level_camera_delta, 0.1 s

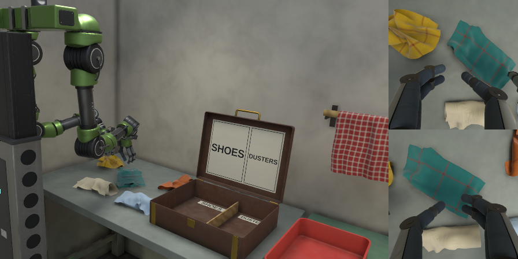R -343 618 1804, 12 98 15, 77 0 -64, 30, tips 0 -24 146, 12 23 147, -12 23 146. L -467 609 1899, 23 95 22, 76 -4 -65, 30, tips 0 24 145, 12 -23 146, -12 -23 146. Base. Camera 1532, 1 23 97, 100 -5 0

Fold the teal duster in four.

R519498513500521501500t500500499i500500500m500500500 L504496490503520500500t500500500i500500500m500499500 B500500500
